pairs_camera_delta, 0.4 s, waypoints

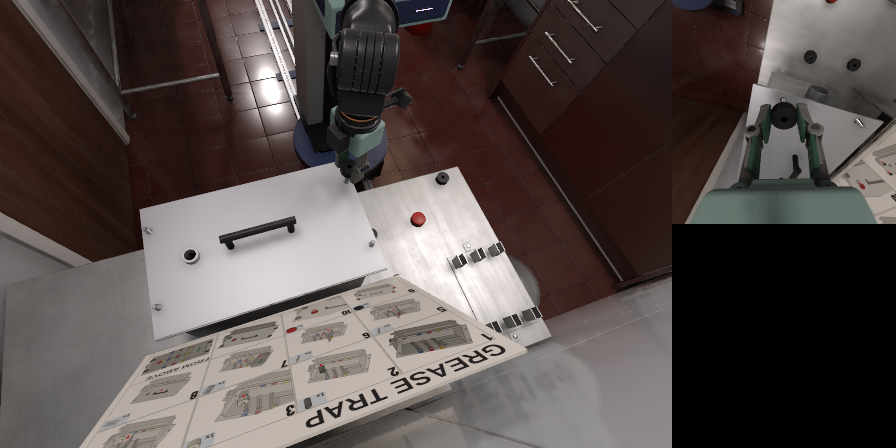R 25 -105 632, -6 42 91, 62 73 -30, 32. Camera 767, 6 -42 -91

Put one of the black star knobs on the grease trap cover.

position x=-1 y=+1 z=+4 rotation rx=-0.1 ry=+0.0 rz=-0.1 grip=-32
